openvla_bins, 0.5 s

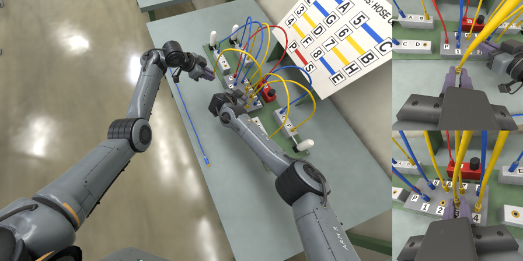R 217 -155 800, 62 -28 73, 65 70 -29, 14. L 64 -241 756, 69 14 71, 18 92 -35, 14. Base. Camera 772, 0 -36 -93

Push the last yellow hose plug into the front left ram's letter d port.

127 133 138 128 128 128 0 128 128 128 128 128 128 0 128 128 128
